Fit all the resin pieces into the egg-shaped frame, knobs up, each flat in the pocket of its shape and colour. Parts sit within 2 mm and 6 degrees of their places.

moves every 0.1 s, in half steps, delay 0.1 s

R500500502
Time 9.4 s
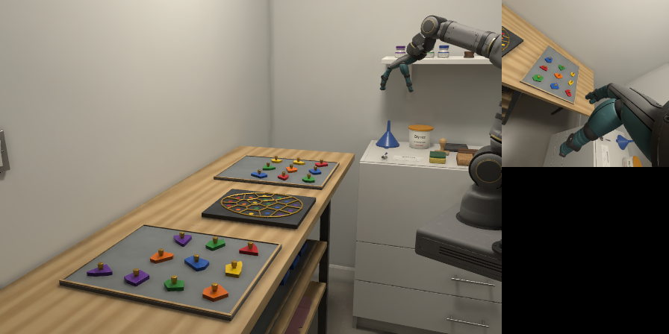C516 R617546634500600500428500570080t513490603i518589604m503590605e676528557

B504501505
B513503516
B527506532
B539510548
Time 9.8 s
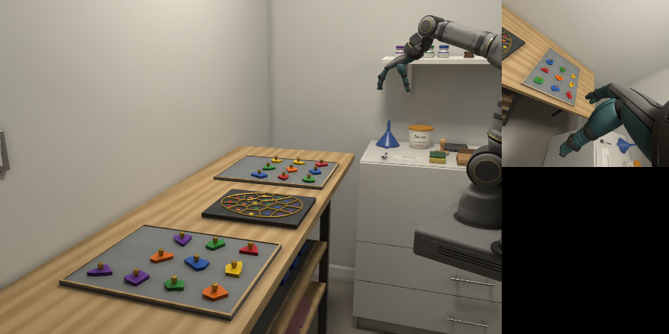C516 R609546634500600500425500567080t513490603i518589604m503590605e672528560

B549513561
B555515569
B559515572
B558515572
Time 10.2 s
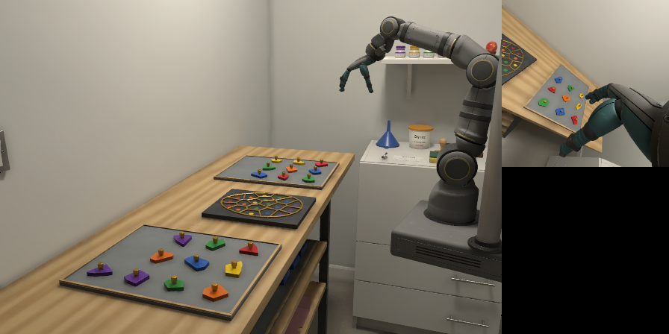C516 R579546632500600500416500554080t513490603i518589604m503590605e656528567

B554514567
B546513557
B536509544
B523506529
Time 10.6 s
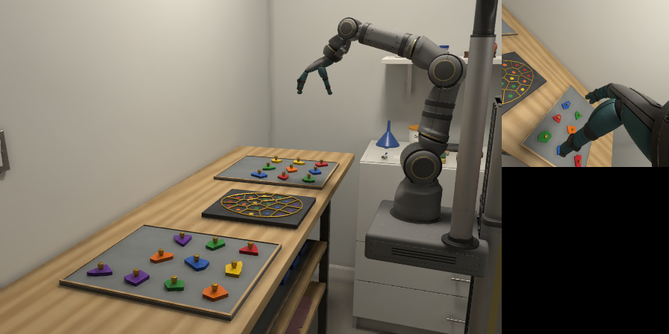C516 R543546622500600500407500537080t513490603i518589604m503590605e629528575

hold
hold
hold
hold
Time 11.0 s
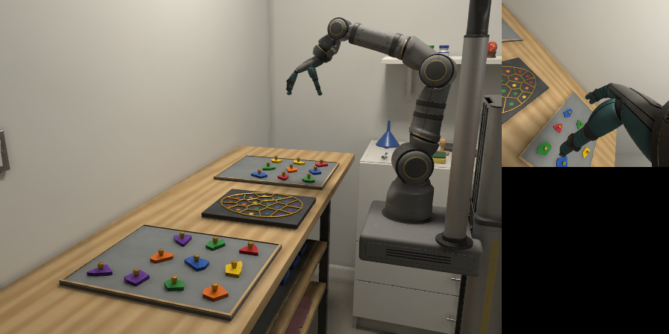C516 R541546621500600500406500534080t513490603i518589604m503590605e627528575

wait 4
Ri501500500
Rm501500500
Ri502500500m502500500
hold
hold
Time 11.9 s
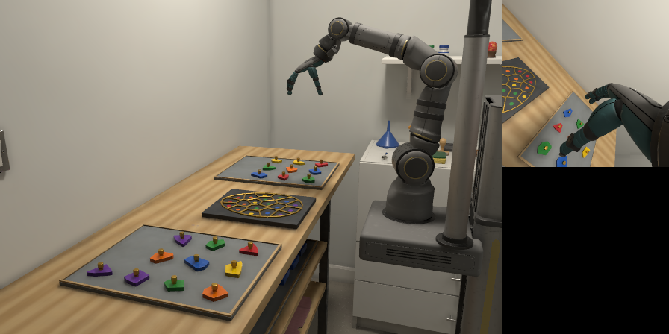C516 R540546621500600500406500535080t513490603i520589604m505590605e627528575

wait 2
Ri500499500
R496504504t500506501i500491501m500494500
R491510509t500511501i500486501m500488500
R478528518500502500500t500512501i500487500m500488500
R467548529500504500500t500512500i500488500m500488500
R458578538500506500500t500511500i500488500m500488500
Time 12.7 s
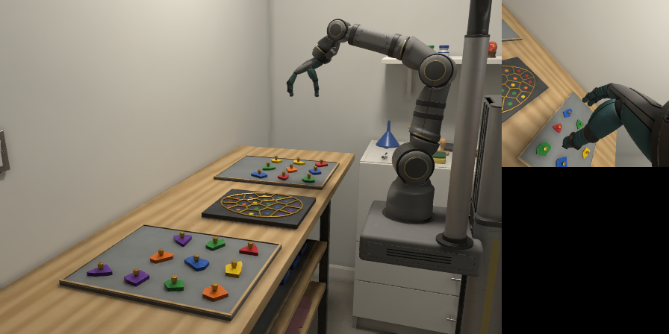C516 R538549623500600500406500535062t513501605i520574605m505578605e624527575

R452602543500508500500t500512500i500493500m500488500
R448624543500508500500t500510500i500495500m500493500
R448634545500508500500t500504500i500496500m500495500
R448638545500506500500t500503500i500497500m500496500
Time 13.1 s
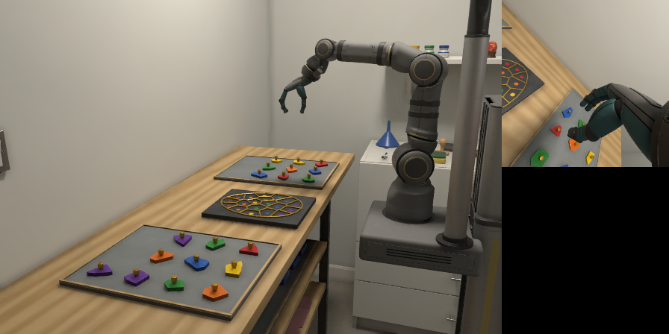C516 R531564629500600500408500539040t513513605i520565605m505566605e619527576

R450636545500506502500t500503500
R450630545502506502500t501513498i500494499m500493498
R450622545502508502500t500502500i500499500m500498500
R448610545502508500500t500498500i500501500m500501500
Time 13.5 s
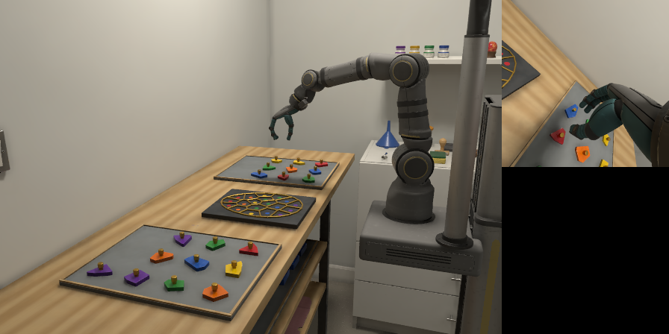C516 R521591638500600500409500542026t513521604i520559605m505559604e601528580

R449598547500508500500m500503501
R448582545500506502500
R450570545500506502500
R450554543500506502500
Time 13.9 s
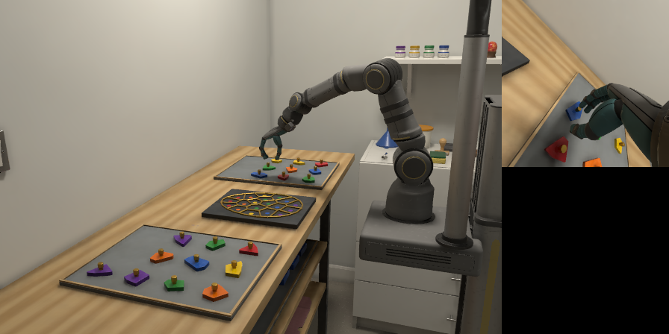C516 R513606645501600500411501546032t513517604i520562605m505562605e589532583

R452542541500506502500
R459528532500506502500
R472518523
R485510512
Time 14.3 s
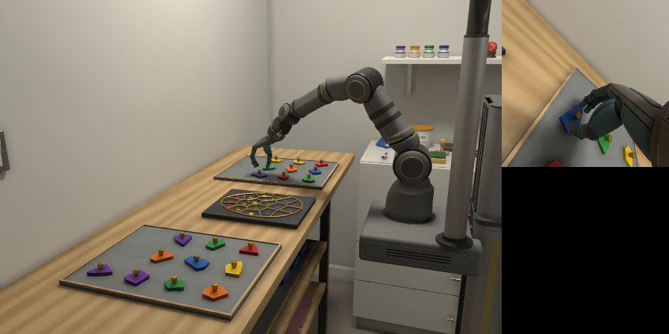C516 R504615652500600499413501550032t513517604i520562605m505562605e578539589

hold
R498502502
hold
hold
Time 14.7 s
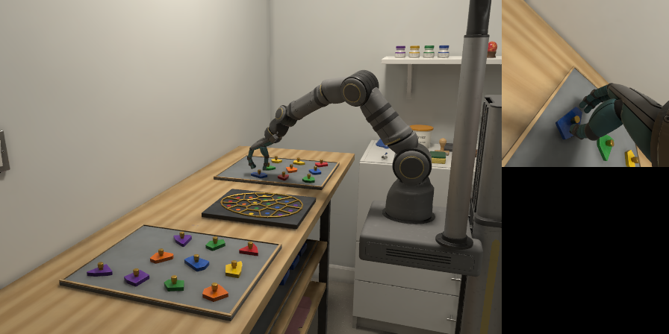C516 R503616653500600500413500550032t513517604i520562605m505562605e577540590

hold
R502506502t500503500i500498500m500497500
R504514502t500505500i500496500m500495500
R504520502t500505500i500496500m500495500
R502518500502500500500t500505500i500496500m500495500
R500514500t500504500i500496500m500495500
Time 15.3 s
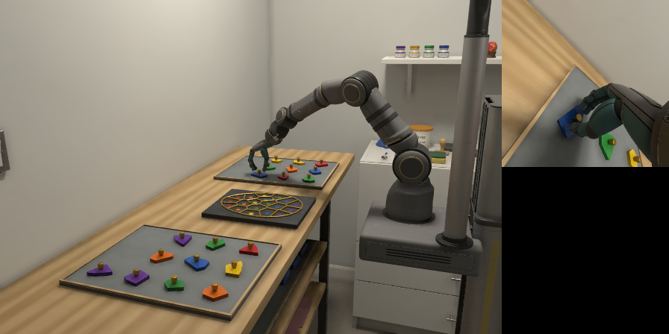C516 R503618653500600500413500550024t513521604i520558605m505557605e577541590

Rt500504500i500496500m500495500
R500504500t500504500i500496500m500495500
Rt500504500i500495500m500495500
Rt500504500i500495500m500495500
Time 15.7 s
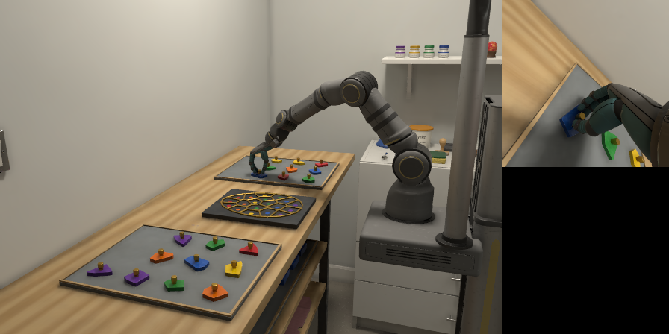C516 R503620653500600500413500550013t513526604i520553605m505551606e576541591

Rt500504500i500495500m500494500
Rt499504500i500495500m500496500
Rt499499500i500495500m500500499
Ri500494500
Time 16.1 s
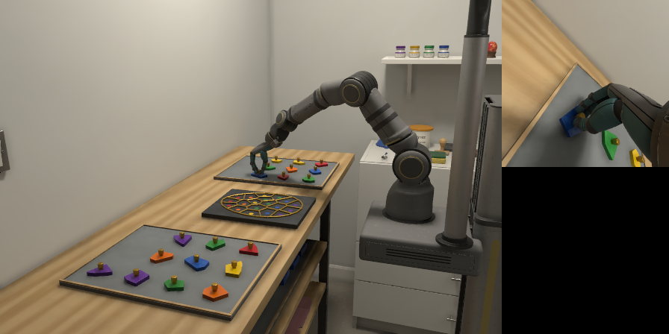C516 R503620653500600501413500550007t513528605i520548605m505547606e576541591

R500498502t500506498i500499499m500496498
R500486502t501512497i499499498m500493498
R500470500
R501450490498496500500t501510497i499498499
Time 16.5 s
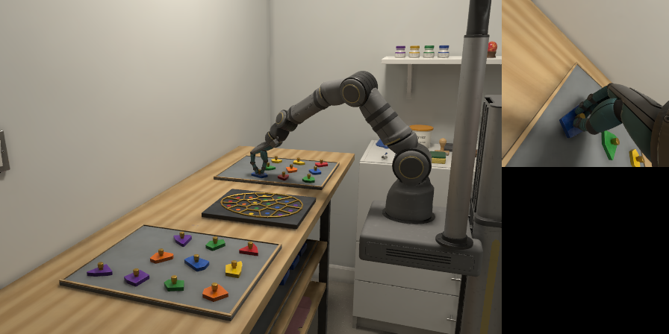C516 R503619654500600501413500550005t513529605i520547605m506547606e577540590

R502438476498486500500t500508498i499496499
R504448443498466504500
R505466407499444506500
R507486375499428508500
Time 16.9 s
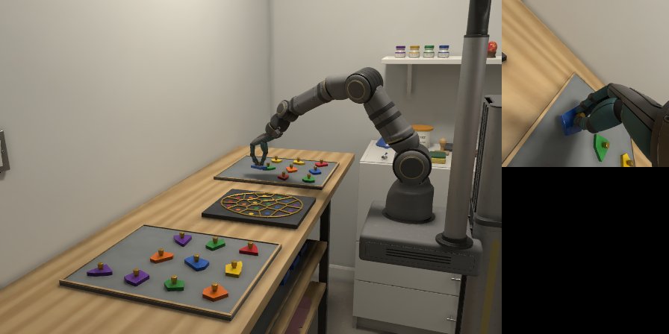C516 R504610649499600500410499543005t514529605i520547605m506547606e581537588

R510494358499416510500t500510497
R509498350501412510500t500511496m499494497
R509500348501410512500t500512496i499495498m499493497
R509500346501410512500
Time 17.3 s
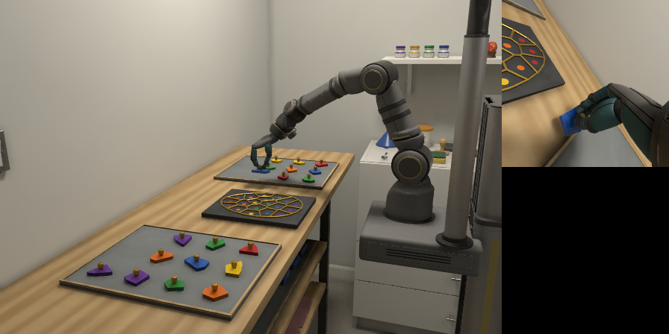C516 R505608626494600499400494497004t514529605i520547605m506547606e590532586

R509500346503410512500
R509500346505410514500
R509500346505410514500
R511500346507410513500
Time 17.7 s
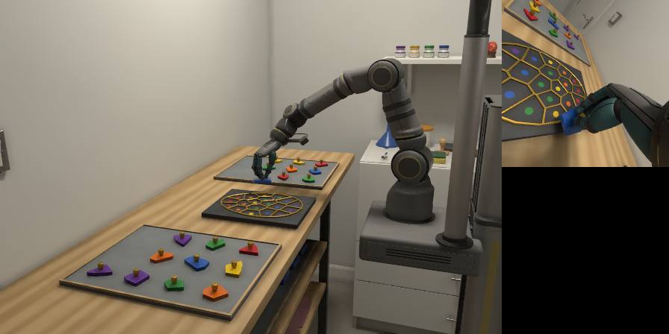C516 R506608599488599497417488445004t514530605i520547605m505546606e594530583

R509502348507410513500
R510510356509416513500
R507520373509424513500e468510483
R507526407507446509500t499510497i499496499m500494497
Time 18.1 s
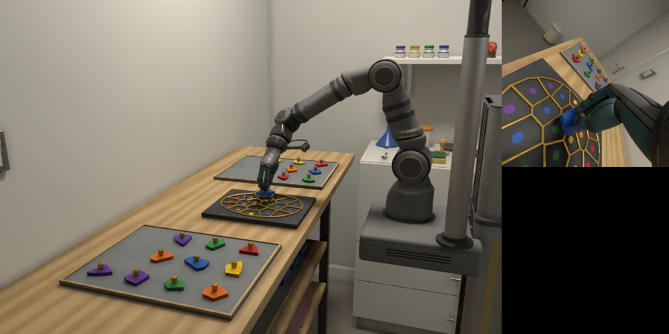C516 R508609572482598494458487410004t514530605i520547605m505546606e592531581

R504526443503466506500t499508497i499497499
R502518476
R499510494500494500500m499495498
R500504500
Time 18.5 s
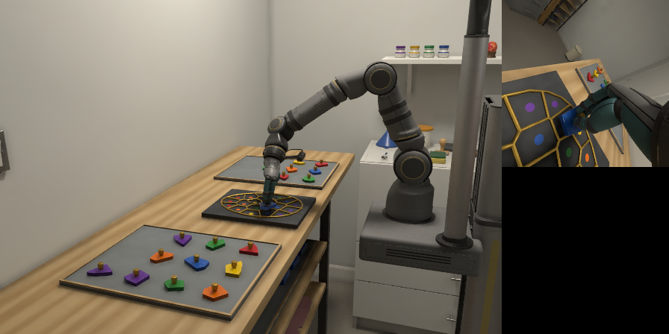C516 R509614558479598492484489402005t514529605i520547605m506546606e587532579

R500502502500500500500
hold
hold
hold
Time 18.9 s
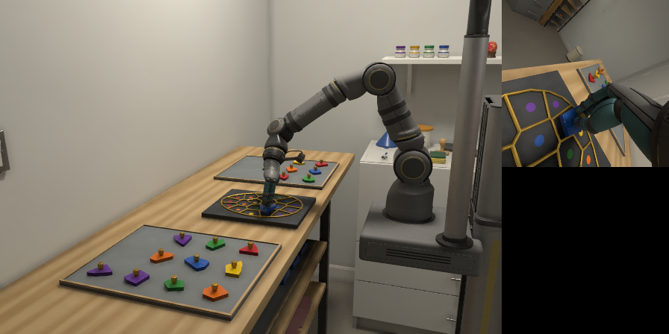C516 R509614558479598492484489402005t513529604i520547605m505547606e587532579

hold
hold
R498498502
hold
hold
R500498502
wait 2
R502500502503492506500
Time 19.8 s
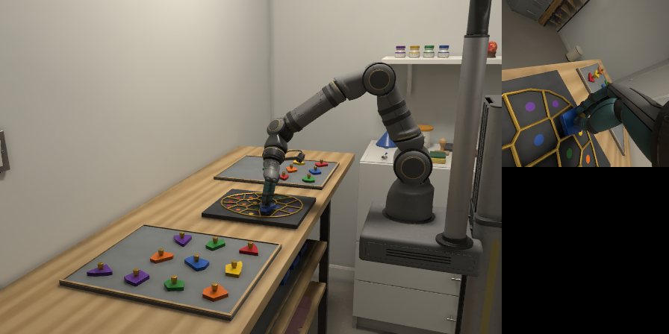C516 R509614558479598492484489402005t513529604i520547605m505547606e587532579

R504502502503484512500
R504506502503482512500
R502510502503488508500
R502512502502494504500t498508498m500494497
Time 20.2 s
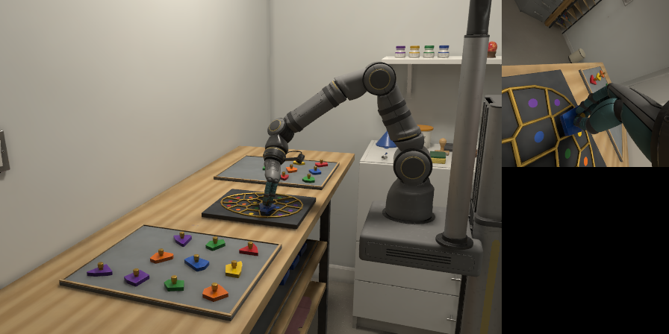C516 R509614559475596492492490401005t513529604i520547605m505547606e587532579

R502510502
R504506502
R506502503502500496500
R504504504505500485500
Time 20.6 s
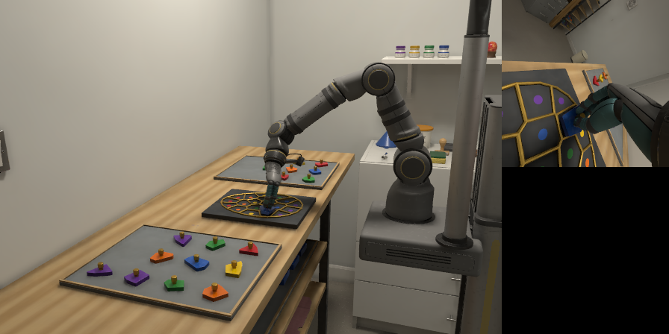C516 R509616559474596492494491401005t513529605i520547605m505546606e587533580

R498506502506500477500
R492508501507500471500
R490508499507500471500
R492506499506500479500t500510497
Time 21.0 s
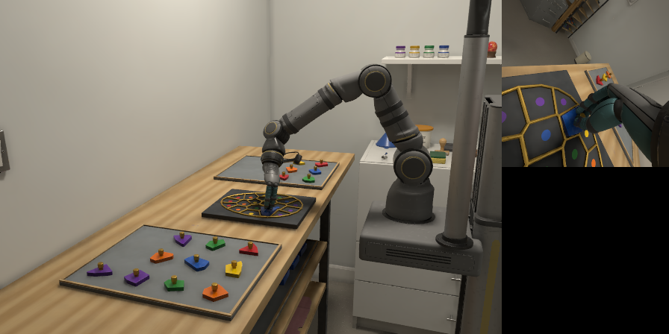C516 R509617559487599496493495400005t513529605i520547605m505547606e582535580

Ri499496499
hold
Rt499512496i499495498m500493497
hold
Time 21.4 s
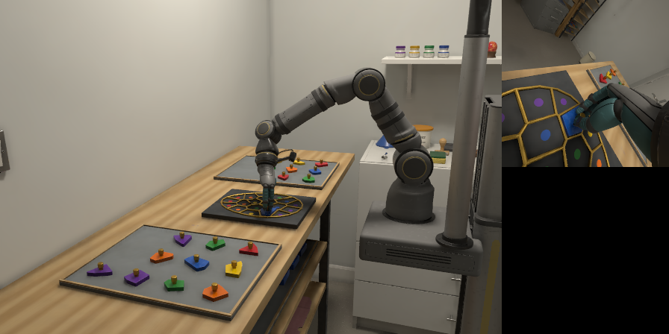C516 R509618559494600498493498400004t513529605i520546605m506546606e580536579

Rt500509497i499497499m500495498
R500500502t500503499i500499500m500498499
R500498502t500499500i500501500m499500500
Rt500499500i500501500m499501500
R500496502t500498500i500502500m500502500
R500492502t500498500i500503500m500503500
R500484500t500495500i500507500m500508500
R500474500t500490500i500511500m500512499
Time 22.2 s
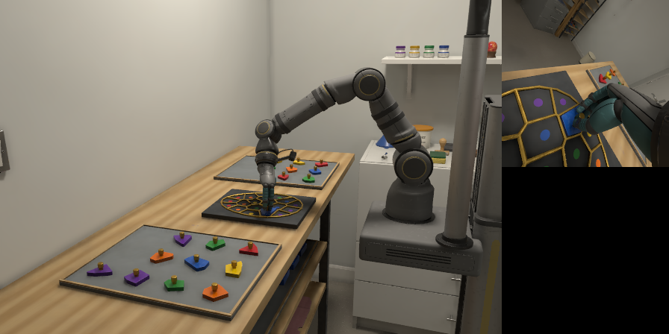C516 R509617559494600498493498400013t513526605i520551605m505551606e580536579

R495468494500502500500t500490500i500511500m500512499
R484472478498508500500t500494500m500507500
R467480455498516498500m500503500
R448490427500528496500
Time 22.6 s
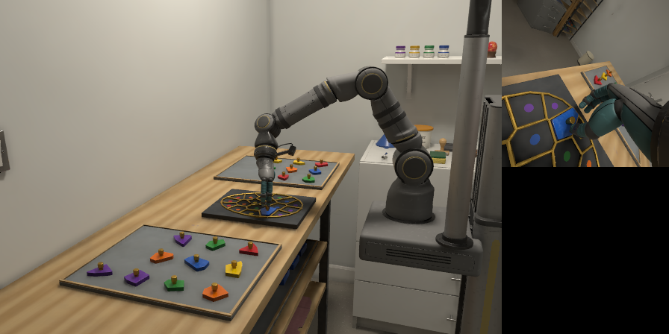C516 R506612555494600498489497401032t513517605i520561605m505562606e581535578

R432496406500536496500
R425498393500542496500
R420498389500544496500
R420498387500544496500
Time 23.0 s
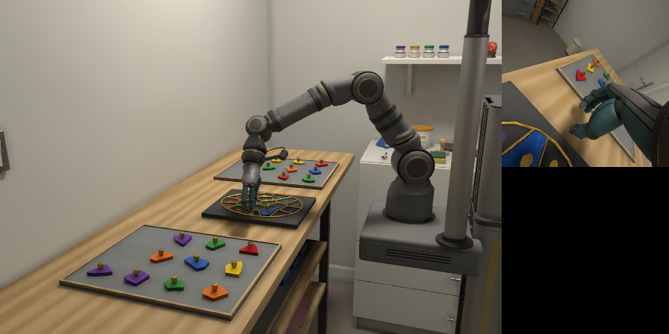C516 R496612540497600499469498405033t513517605i520562605m505562605e577538574

R420500387500544498500
R423506391500542498500
R427512399500540498500
R442518421500532500500
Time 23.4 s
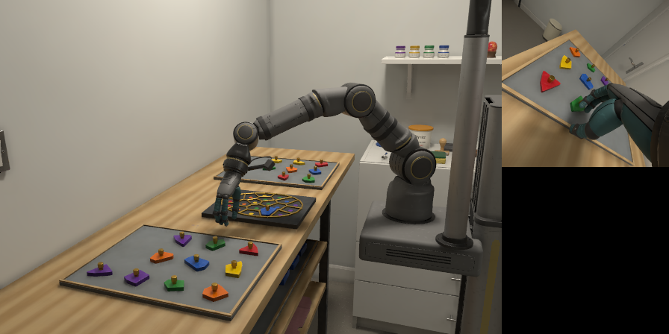C516 R482612520500600500446500416033t513517605i520562605m505562605e569545564

R460518446500522500500
R479514474
hold
hold
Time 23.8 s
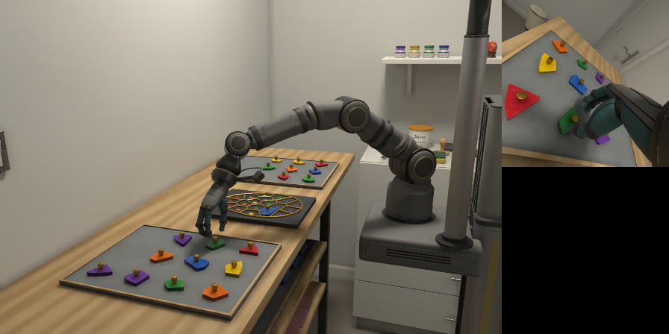C516 R475615511501600500436501423033t513517605i520562605m505562605e563553556

R500500502
hold
hold
R502508502t500507500i500495500m500495500
R502516502
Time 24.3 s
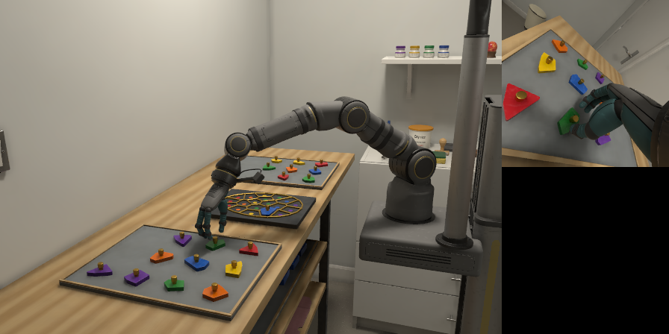C516 R475616511500600500436500423030t513518605i520561605m505561605e563553556

R502520502t500507500i500494500m500495500
R502518502t500506500i500494500m500495500
R502512502t500505500i500494500m500495500
R500508502t499505500i500494500m500495500
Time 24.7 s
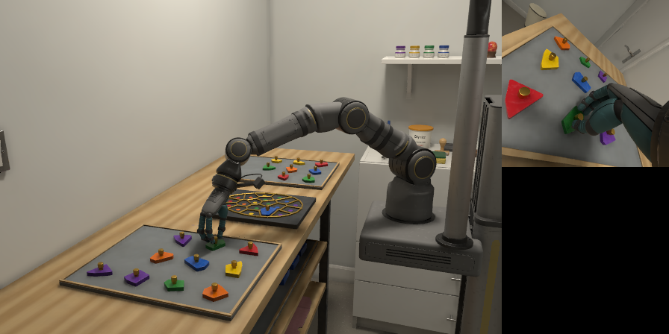C516 R476619510500600500436500423017t513525605i520554606m505555605e563554556

Rt499506500i500494500m500495500
Rt500506500i500494500m500495500
Rt500506500i500494500m500495500
Rt500503499i500498499m500499499
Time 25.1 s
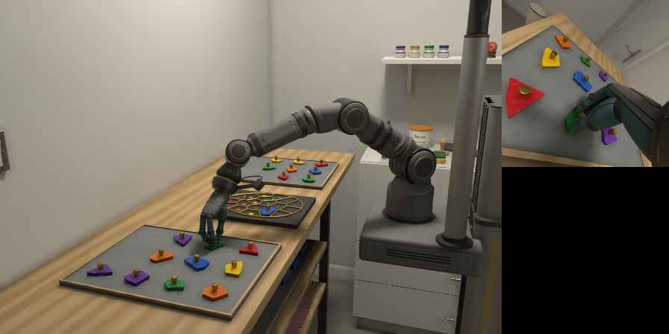C516 R476620510500600500436500423006t512530606i521548606m505550606e562554556

Rt501508497i499497498m500498498
R500498502t501512495i498495497m500496497
R500484502t501513495m500494497
R502468504t501511496i499494498
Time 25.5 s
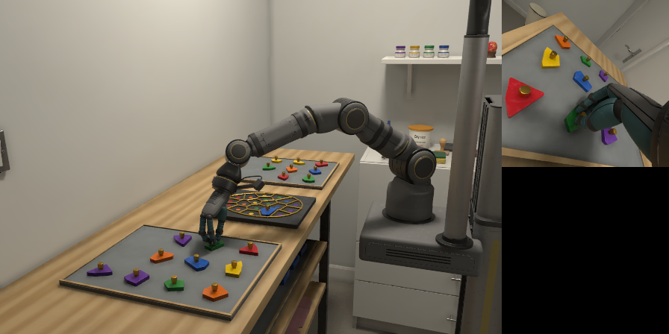C516 R476619510500600500436501423004t512532604i520547605m505550605e562554556

R505448510498502502500i499494498e516478498
R512438521
R527448550496500502500
R542466582492500503500
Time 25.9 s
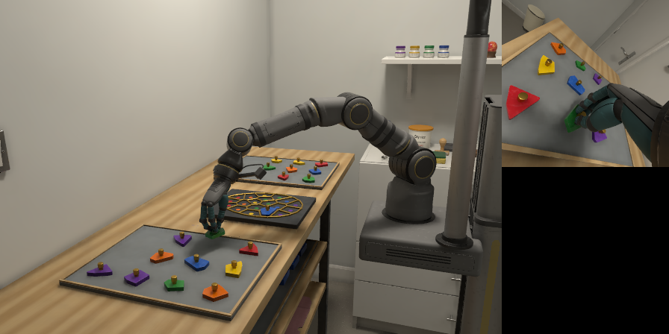C516 R477611512499600500435499424004t512532604i521547605m505550605e565551556

R555484609490500505500
R563494622490502505500
R565498626490502505500
R567500628490502505500
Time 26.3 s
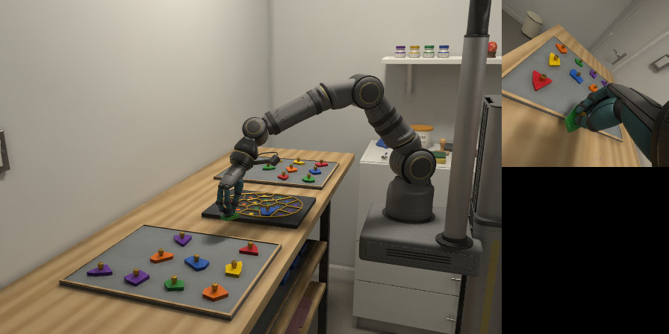C516 R487608533495600493435492425004t512532604i521547605m505550605e577537570

R567500630488500505500
R567500630488500505500
R567500630488500505500
R565502628490500505500
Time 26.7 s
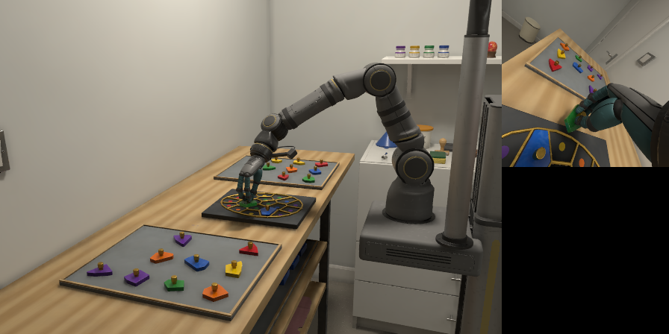C516 R498608553492599487435485426004t512532604i521547605m505550605e586533576

R562510620490500505500
R555518609490500505500
R540526580
R525528552496500502500
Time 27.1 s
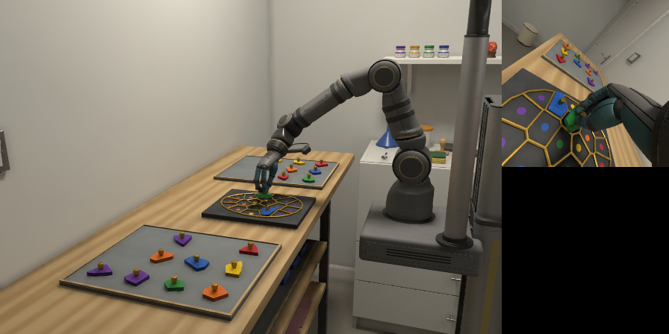C516 R509611575488597481435478427004t512532604i521547605m505550605e592531582

R510522523498500500500
R505514510
hold
hold
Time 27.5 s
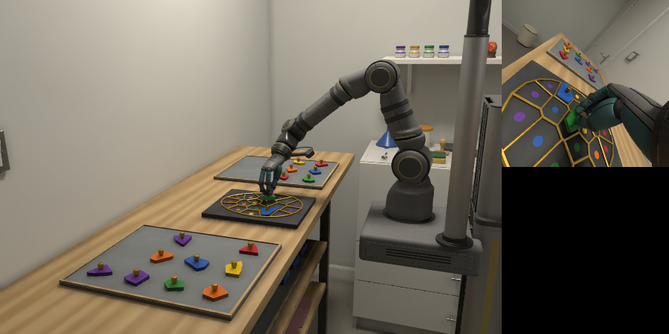C516 R510614578487597480435477428004t512532604i521547605m505550605e591531583

hold
R500506502498500500500
R500514502496502502500
R500516504
R500512504
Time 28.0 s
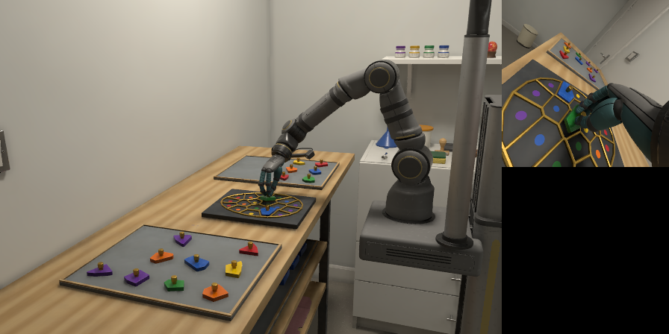C516 R511615578487597479435475428004t512532604i521547605m505550605e590532584

R503506506500500500500
R505504506504500498500
R502504504511500493500
R500504500521500488500
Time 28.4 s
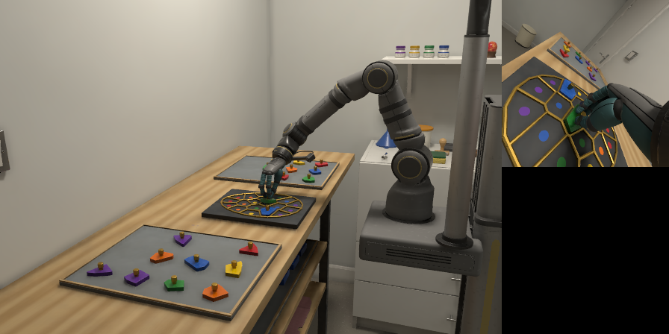C516 R511617579487597479435476428004t512532604i521547605m505550605e590532584

R495506494527500485500
R495508492527500485500
R495506494517500490500
hold
